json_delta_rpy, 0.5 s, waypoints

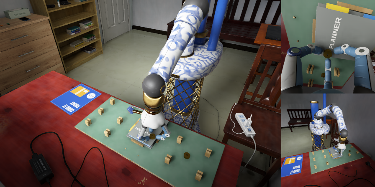R 618 112 796, 0 0 -100, -93 37 0, 33, tips 0 -25 133, 21 12 133, -21 12 133. Base. Camera 1037 323 1377, -67 -42 -61, -52 86 -2

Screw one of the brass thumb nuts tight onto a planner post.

{"arm": {"position": {"x": 0.3, "y": 0.2, "z": -3.6}, "rotation": {"roll": 0.0, "pitch": 0.0, "yaw": -11.1}, "grip": 0.12, "thumb": {"thumb_x": 0.0, "thumb_y": 7.8, "thumb_z": 0.0}, "index": {"index_x": -8.5, "index_y": -4.5, "index_z": 0.0}, "middle": {"middle_x": 7.3, "middle_y": -4.2, "middle_z": 0.1}}, "base": {"forward": 0.8, "left": 0.6, "turn_left": 0.0}}
